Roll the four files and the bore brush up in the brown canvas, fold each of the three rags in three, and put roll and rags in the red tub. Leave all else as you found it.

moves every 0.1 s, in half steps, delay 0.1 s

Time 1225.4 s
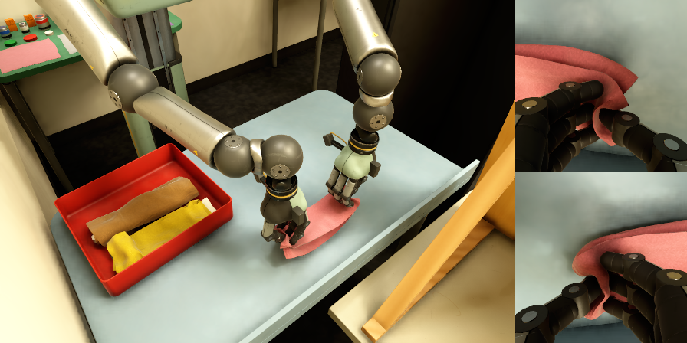C544 R514655364506600501580494559003t500492643i523509645m500513647r477508645e436592412 L552656393492600495580509559002t500507643i523493645m500488647r477494645e542553463

R496450502e505454496 L496450502e496460495
R497458501e503456495 L498456503e493464493
R497462501e502454494 L498462503e491466492
R496458502e502454494 L496460502e493464493
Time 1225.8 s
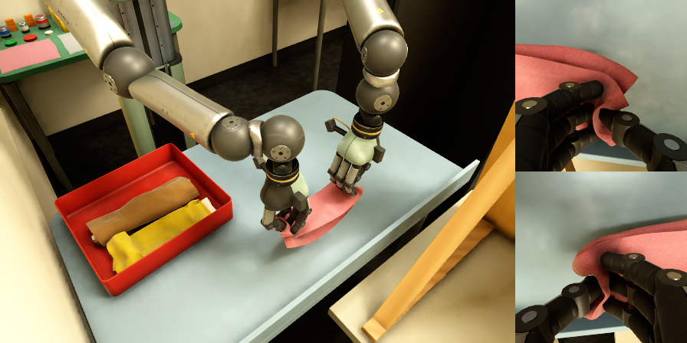C544 R514645364507600501580494559003t500492643i523509645m500513647r477508645e436584412 L552646393492600495580509559002t500507643i523493645m500488647r477494645e542544463

R496460502e502454494 L496460502e493464493
R496462502e503454495 L498460503e493466493
R497468501e503452492 L496466502e488470492
R499480502e501462491 L496482502e485482490
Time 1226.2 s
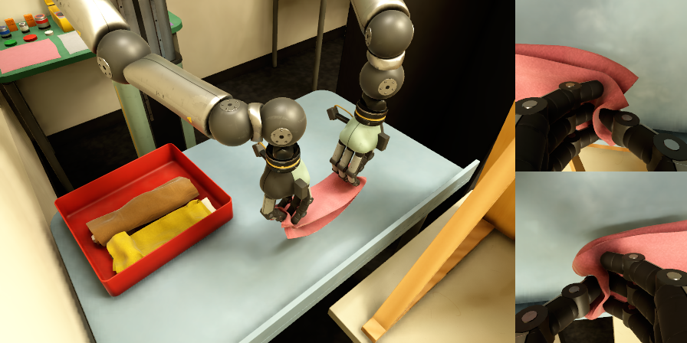C544 R514637364507600501581494559003t500492643i523509645m500513647r477508645e436575412 L552638393492600494580509559002t500507643i523493645m500488647r477494645e542535463

Re503480492 L496494502
L498498503
R497498501
hold
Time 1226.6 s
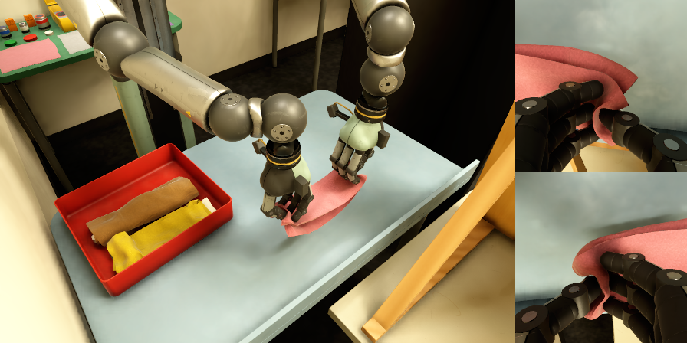C544 R514636364506600501581494559003t500492643i523509645m500513647r477508645e436572412 L551637393492600495580509559002t500507643i523493645m500488647r477494645e541533462

hold
hold
R490496501 L490496501
R481496499497500501500 L481496499499500497500
